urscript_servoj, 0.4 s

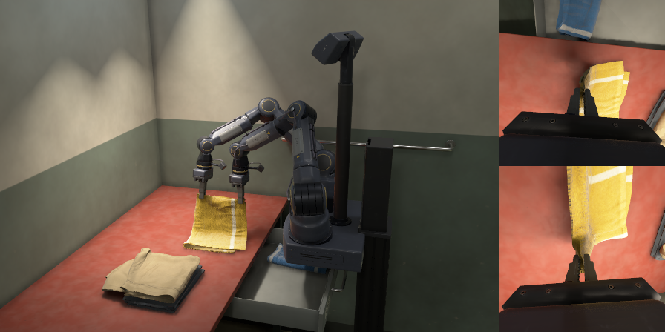R joints 2 51 24 77 -36 59 32, 573 -85 982, 6 15 -99, -1 99 15, 8. L joints -76 65 -55 94 37 59 12, 395 -77 982, 0 3 -100, 0 100 3, 7. Torso joints 581. Base. Camera -194 1737 1768, 27 -91 -32, -96 -28 -2
servoj([0.0403, 0.8978, 0.4181, 1.3408, -0.6297, 1.0314, 0.5671]) # right
rq_move(237) # right
servoj([-1.3349, 1.1366, -0.9642, 1.6429, 0.6544, 1.0310, 0.2154]) # left
rq_move(238) # left
set_torso([0.581])
set_base([0.000, 0.000, 0.0000])

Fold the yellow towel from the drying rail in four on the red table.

servoj([0.1456, 0.9372, 0.4034, 1.3720, -0.6420, 0.9430, 0.4864]) # right
rq_move(244) # right
servoj([-1.3293, 1.3031, -0.9135, 1.5082, 0.6684, 1.0428, 0.3260]) # left
rq_move(239) # left
set_torso([0.582])
